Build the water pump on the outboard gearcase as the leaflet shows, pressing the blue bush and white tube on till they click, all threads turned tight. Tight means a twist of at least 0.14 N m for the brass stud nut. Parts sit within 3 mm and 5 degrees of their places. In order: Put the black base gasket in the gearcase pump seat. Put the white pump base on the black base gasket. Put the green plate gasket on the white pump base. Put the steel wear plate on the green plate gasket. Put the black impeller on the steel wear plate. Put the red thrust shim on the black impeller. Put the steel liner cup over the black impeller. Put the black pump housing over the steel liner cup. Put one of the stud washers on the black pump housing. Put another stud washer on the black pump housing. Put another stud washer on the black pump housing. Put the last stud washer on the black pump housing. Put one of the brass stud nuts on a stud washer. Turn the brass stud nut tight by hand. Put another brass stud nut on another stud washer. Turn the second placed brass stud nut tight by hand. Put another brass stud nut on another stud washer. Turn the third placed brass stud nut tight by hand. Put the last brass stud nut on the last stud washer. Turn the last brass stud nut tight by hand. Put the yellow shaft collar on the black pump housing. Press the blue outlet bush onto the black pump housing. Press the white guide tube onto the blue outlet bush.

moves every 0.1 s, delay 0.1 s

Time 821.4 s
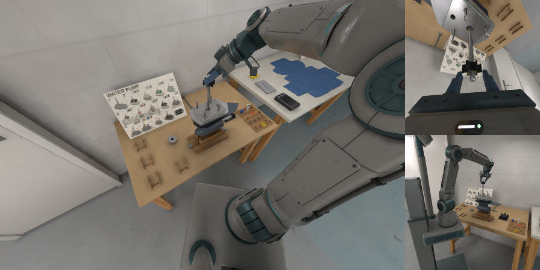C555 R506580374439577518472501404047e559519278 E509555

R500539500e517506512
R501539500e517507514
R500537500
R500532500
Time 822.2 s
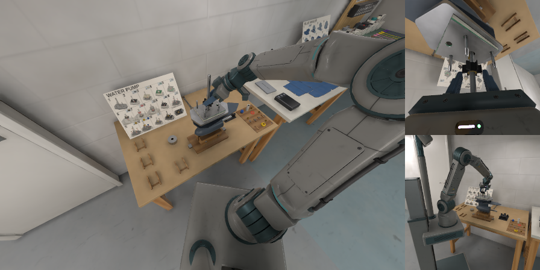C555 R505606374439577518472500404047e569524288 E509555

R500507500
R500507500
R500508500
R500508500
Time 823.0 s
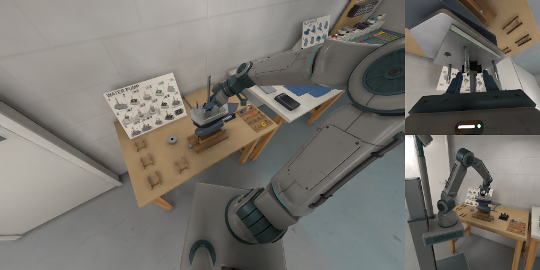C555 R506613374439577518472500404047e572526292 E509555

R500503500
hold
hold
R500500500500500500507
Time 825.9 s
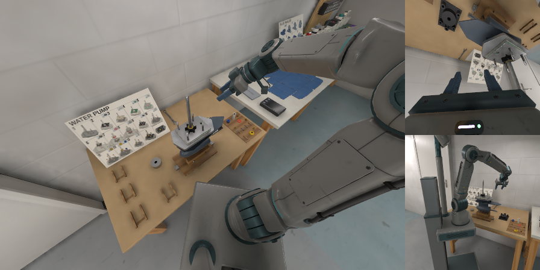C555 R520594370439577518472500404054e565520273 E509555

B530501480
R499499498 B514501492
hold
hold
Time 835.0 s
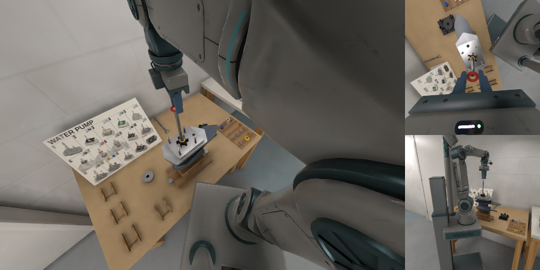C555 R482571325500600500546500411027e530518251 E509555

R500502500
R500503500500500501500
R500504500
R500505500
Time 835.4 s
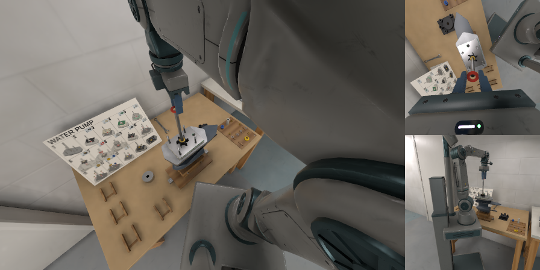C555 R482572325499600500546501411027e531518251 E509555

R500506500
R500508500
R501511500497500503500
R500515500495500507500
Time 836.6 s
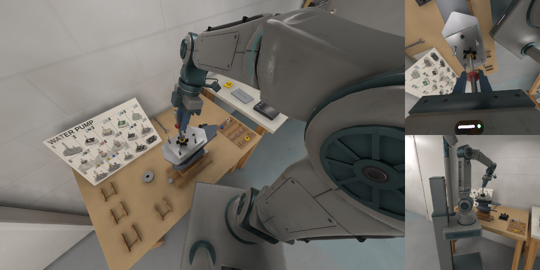C555 R482594325471593476548493413027e536517262 E509555

R500534500
R500532500
R501525500
R500517500
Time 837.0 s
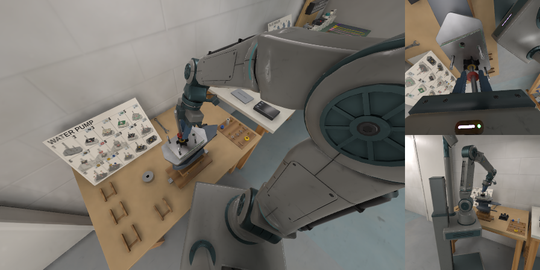C555 R482608325471592475549492413027e540517269 E509555

R500510500
R500507500
R501504500
R501502500
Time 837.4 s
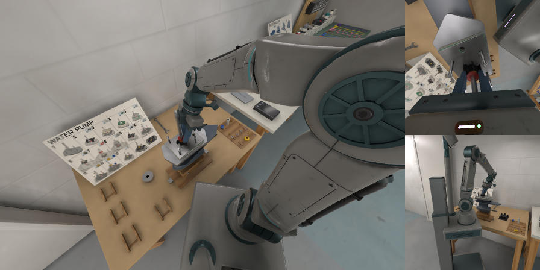C555 R482612325471592476549492413027e541517273 E509555

hold
hold
R500500500500500500507
hold
hold
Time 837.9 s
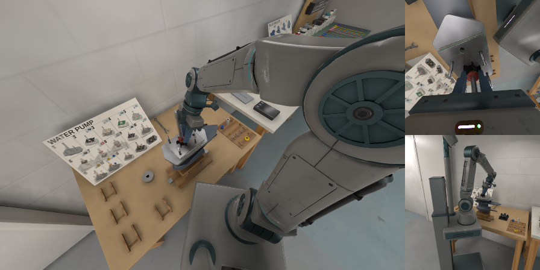C555 R482613325471592476549493413034e541517273 E509555

hold
R500499501
R503492502
R506484504
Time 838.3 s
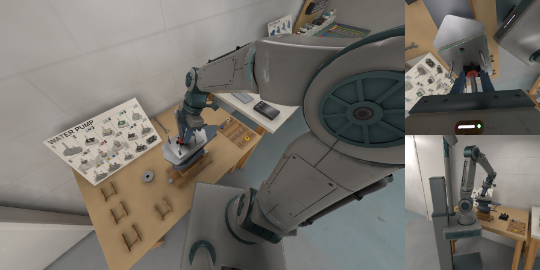C555 R482612325471592476549493413034e541517273 E509555

R509477505
R511474506500499500500
R514474507500492501500
R517476507500485501500
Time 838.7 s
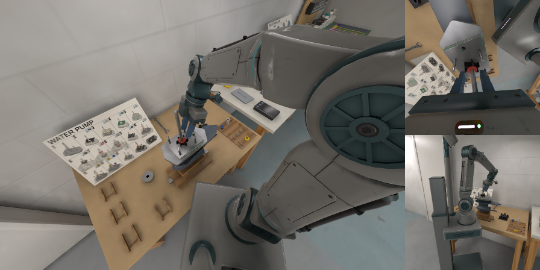C555 R486604327471593476549493413034e539517268 E509555

R521479508499482501500
R523481510499481501500
R523482511499481502500
R523482512499481502500
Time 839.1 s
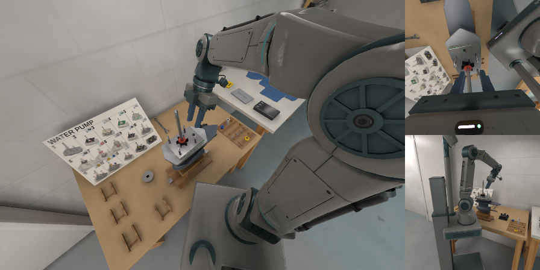C555 R494594330476592469568494427034e541517271 E509555

R522482512498481501500
R518481513498481501500
R504482512499481501500
R489484508499481501500e510507529
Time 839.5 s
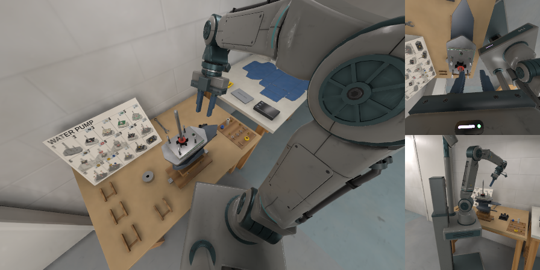C555 R503587336483591461586494449034e545518278 E509555

R478489504499481500500
R474493502498481501500
R471496498498481501500
R470498497498481501500
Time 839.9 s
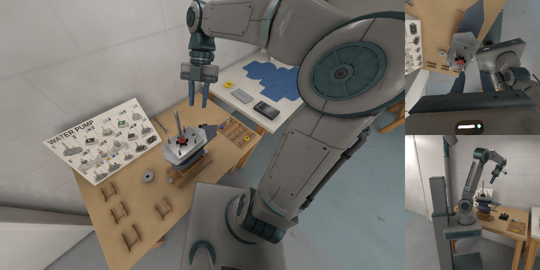C555 R495581338494590456597494475034e547522291 E509555

R471499497499481501500
R471499497499481501500
R471500496498481500500
R471502496498481500500
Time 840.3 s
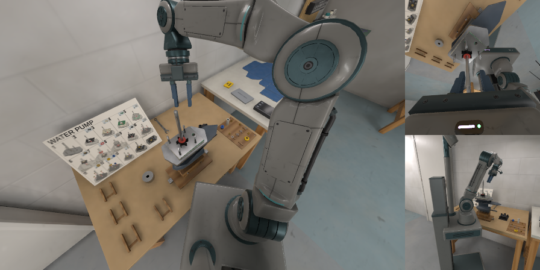C555 R483581337506589455600495503034e543527303 E509555

R472505496498482500500
R473506495499482500500
R474508494499481500500
R475510494498481500500
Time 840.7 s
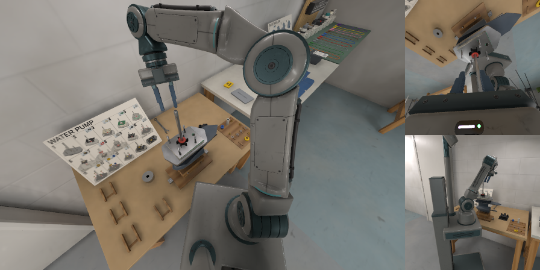C555 R471582335519588456595495530034e533533313 E509555

R476513493498481500500
R477515493498481500500
R479517492499481500500e476517512
R481519492499481499500
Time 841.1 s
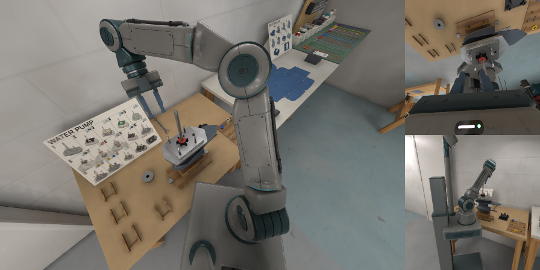C555 R460587332531586460583496556034e522540318 E509555

R482521492499481499500
R482522491499481499500
R484523491499481499500
R486523491498481499500e478507496
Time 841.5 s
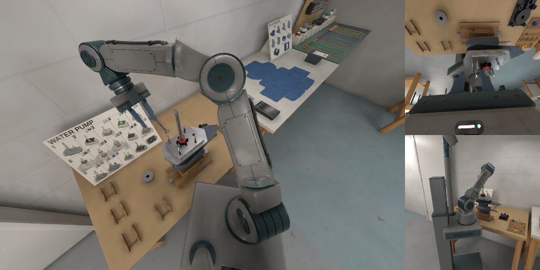C555 R452596329543585469564496577034e512546321 E509555

R487524491499481499500e479504492
R488525491499481499500e480503490
R489526492499481499500e482506492
R490527492499482499500e482505492
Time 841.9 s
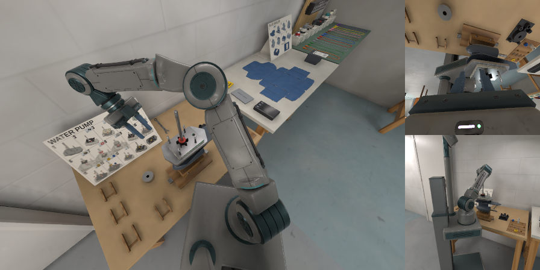C555 R447607325551584481540497592034e502549319 E509555

R491527492499482499500e483503491
R491526491500481499500
R491526491500481499500
R492527492500481499500
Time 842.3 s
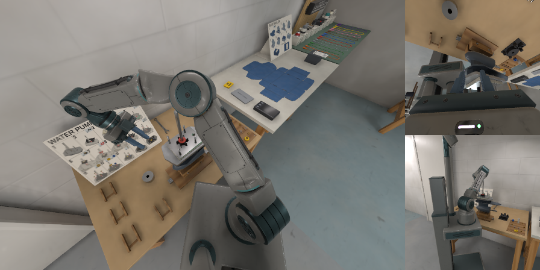C555 R443618321556582495513497599034e495552316 E509555

R492528493499481499500
R492527492500481499500
R492528492500481498500
R492527492500481498500
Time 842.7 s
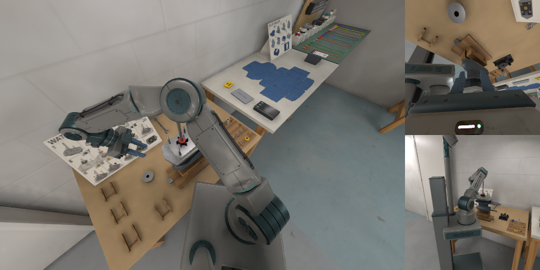C555 R439630318558581510485498599034e489556314 E509555

R491527492500481499500
R491527492500481499500e488513498
R491527492500481499500
R491528492501481499500
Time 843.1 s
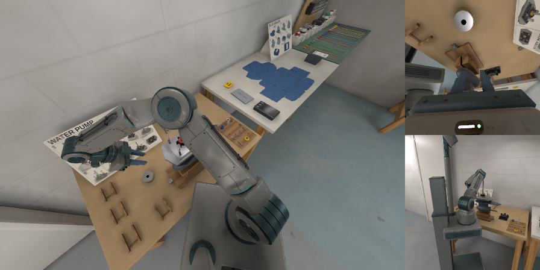C555 R435641315555580526458499591034e483561313 E509555

R491527492501481499500
R491528492501481499500
R491528493501481498500
R492528493501481498500
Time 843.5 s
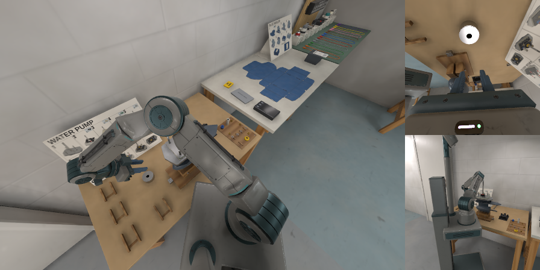C555 R431653311547578541435499576034e478565311 E509555

R493529495501482499500e490514499
R495529498500484500500
R497527499500490500500
R499525500
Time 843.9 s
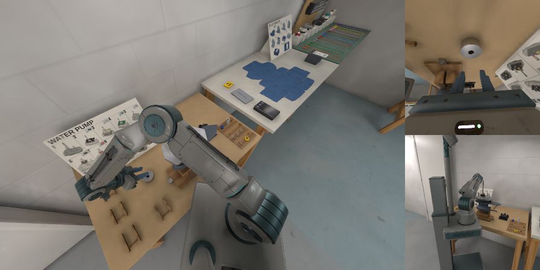C555 R428665309536577553417500556034e473571310 E509555

R499517501
R500510502
R499500504499500500500
R499499504
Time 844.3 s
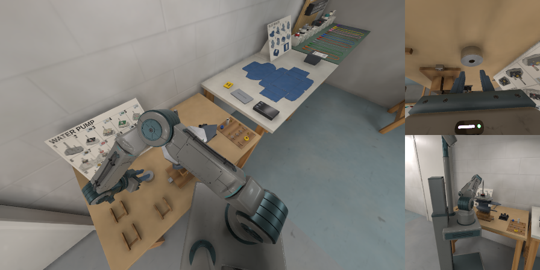C555 R427671310534576555415499553034e470575311 E509555

hold
hold
hold
R500501503 B500500500
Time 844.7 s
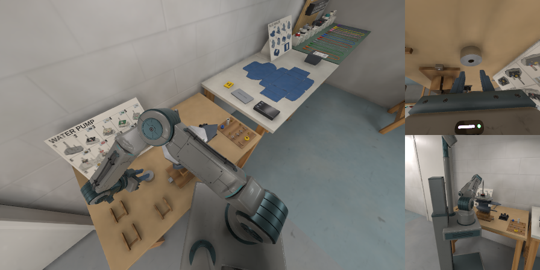C555 R428670310534576555415499553034e471574310 E509555

Re499496495
Re498493491
R500500500
hold
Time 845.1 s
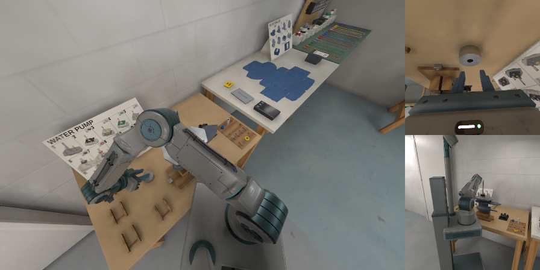C555 R428670309534577555415499553034e471572307 E509555

R500500499500499500500
hold
hold
Re499497496 B500500500
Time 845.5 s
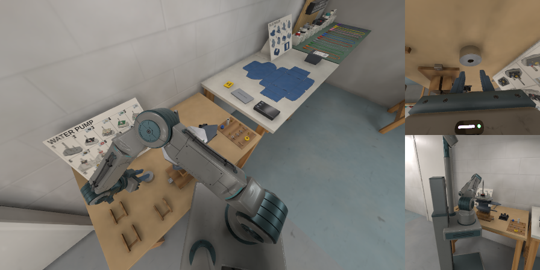C555 R428670309533577555415499553034e471571307 E509555

Re497490487
Re495485478
Re495484474
Re495485473
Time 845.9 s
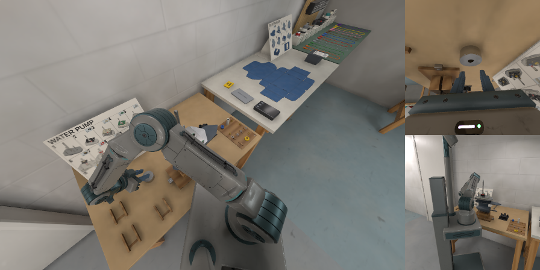C555 R428670309533577555415499553034e470568301 E509555

Re495487473
R500500500e496490478
Re498496489
hold
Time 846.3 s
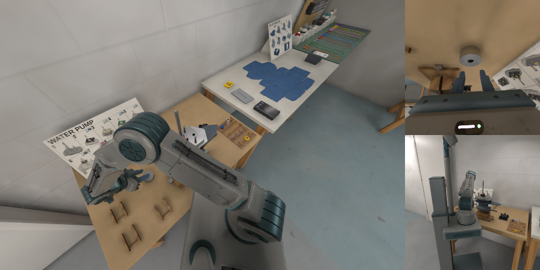C555 R428670309533576555415499553034e468563291 E509555

hold
hold
R501503500500500500540
R502507501
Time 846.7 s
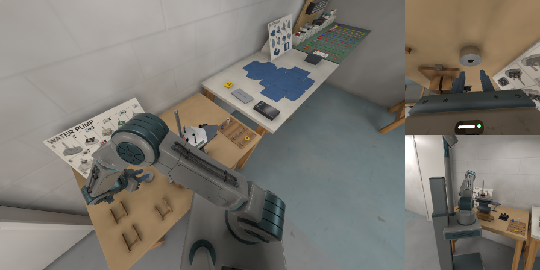C555 R428670309533577555415499553034e468562290 E509555

R503512501
R503515501500500499500
R502515501
R501512501
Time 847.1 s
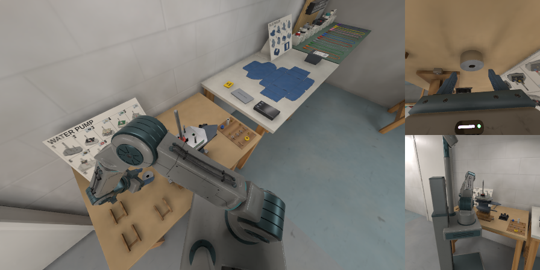C555 R429675309534576555415500553074e467565291 E509555

R500508500
R500507500
R500505500
R501503500
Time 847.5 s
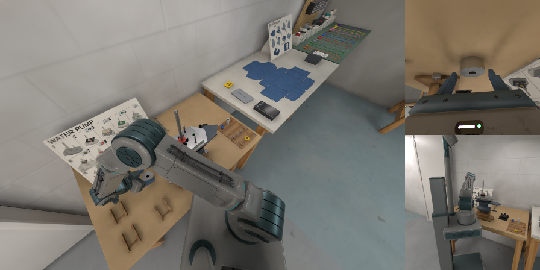C555 R429679310534576555415500553074e465568291 E509555

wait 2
R500500500
hold
R500500500500500500481
hold
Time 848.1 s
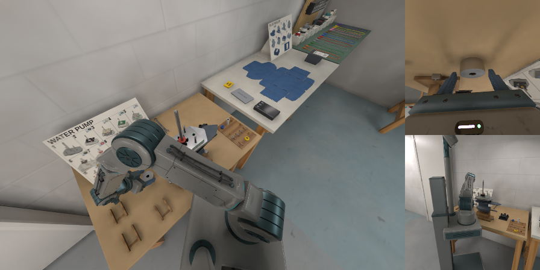C555 R429680310534576555415500553074e465568291 E509555

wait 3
R500500500500500500496
hold
hold
R500491500
R501481500
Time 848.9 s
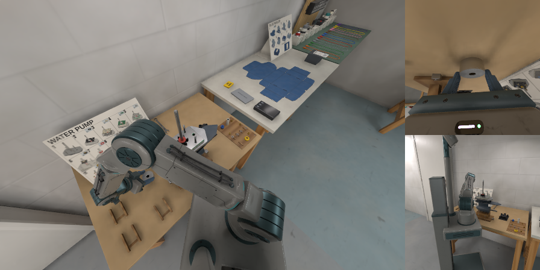C555 R429679310534576555415500553058e465568291 E509555

R502470500
R503462500
R506454499
R509449499
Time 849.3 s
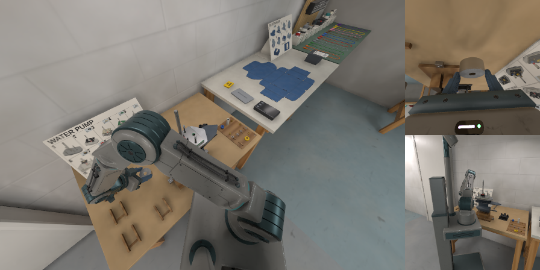C555 R430666309534576555415500552058e469560290 E509555

R511447499
R512447499
R513448499
R513448501
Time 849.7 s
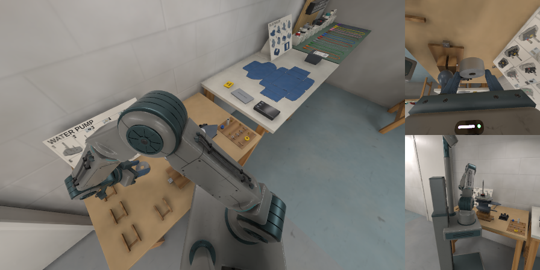C555 R434644309534576555415500552058e481546288 E509555

R513447502500502500500
R513447502500503500500
R513448503500504500500
R514448504500504499500
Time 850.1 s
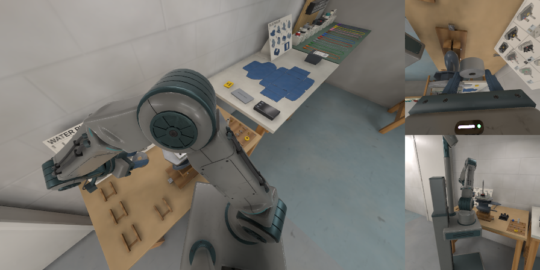C555 R440622310535577554416500555058e494534284 E509555

R514448505500504499500
R514448506500504500500
R515449507500504500500
R517449508501504500500
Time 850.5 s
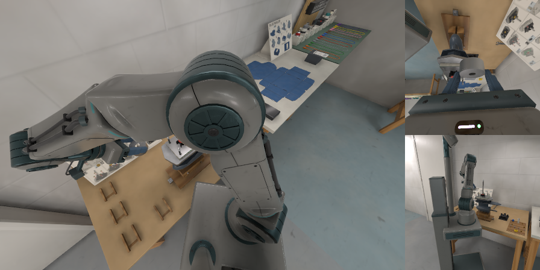C555 R445600312538577551420500560058e505527280 E509555

R520451509501504500500
R523453510500504499500
R528455511500504499500
R532458512500504500500
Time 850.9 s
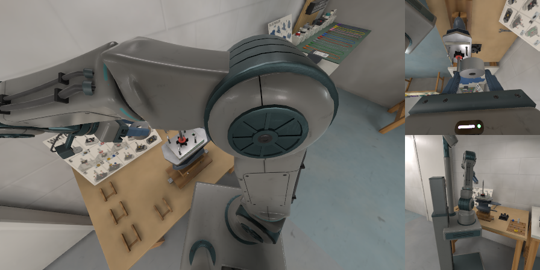C555 R454579316541577549423500564058e515522276 E509555

R537462512501504500500
R540466513501504500500
R542470514500504499500
R542475514500504499500
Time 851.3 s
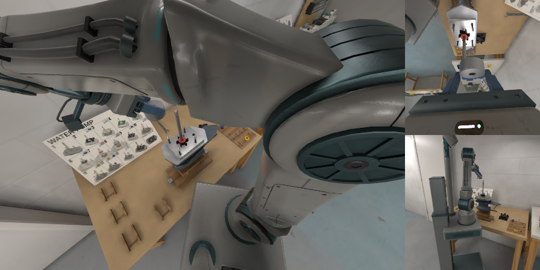C555 R470564321544576547427500568058e527518269 E509555

R532491511500504500500
R520507506500504500500
R509515503
R503514501
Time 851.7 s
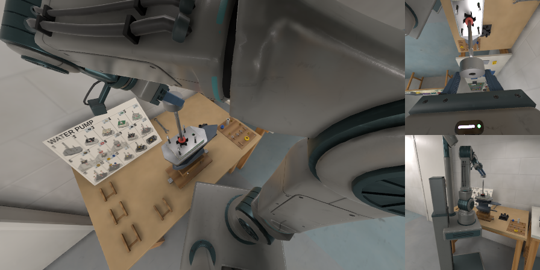C555 R482562325547576544431500572058e535517264 E509555

R500508499
hold
hold
hold
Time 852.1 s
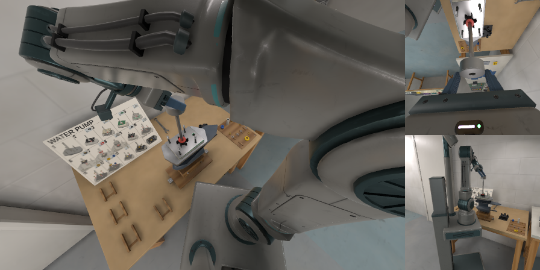C555 R482565325547576544431500573058e535517263 E509555

R500506500
R500512500
R500514500
R500513499
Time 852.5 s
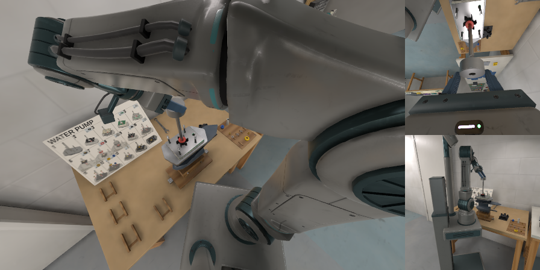C555 R482568325547576544431500573058e535517264 E509555

R500510500
R500507500
R500506500
R500506500
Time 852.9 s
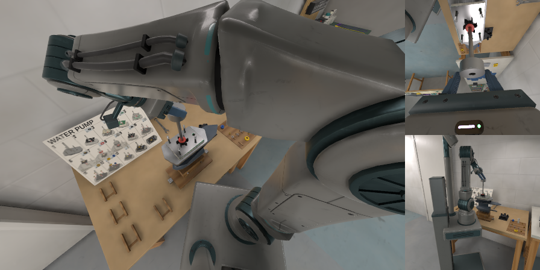C555 R482572325547576544431500573058e534517264 E509555

R500506500
R500506500
R500508500
R500510500
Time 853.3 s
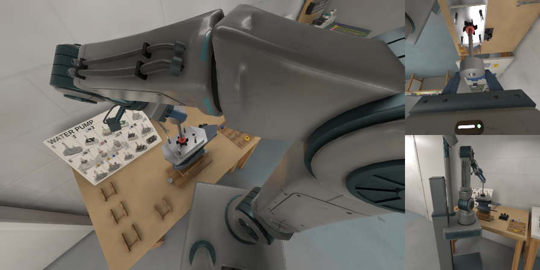C555 R482575325547576544431500573058e534517264 E509555

R500510500
R500509499
R501508499
R501509500
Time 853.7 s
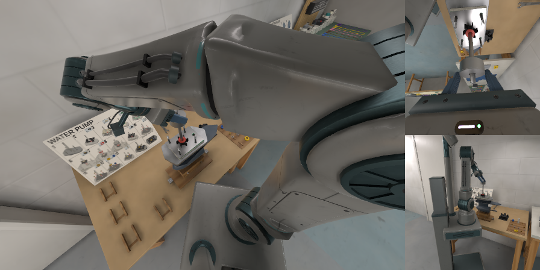C555 R482579325547576544431500573058e534517265 E509555

R500518500
R500529500
R500537500
R500539500
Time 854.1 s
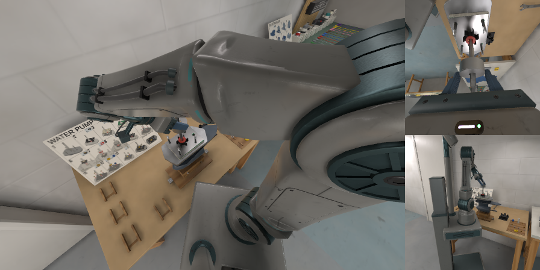C555 R482589325547576544431500573058e532517266 E509555

R500538500
R500534500
R500525499
R500515499
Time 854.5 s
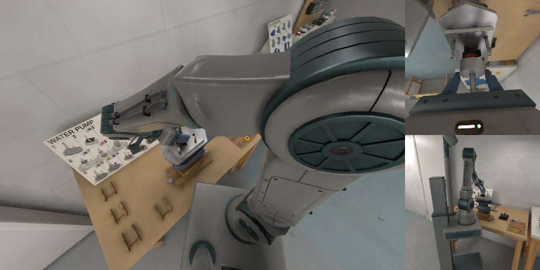C555 R482604325547576544431501572058e528518271 E509555

R500508500
R500505500
R500504500
R500504500
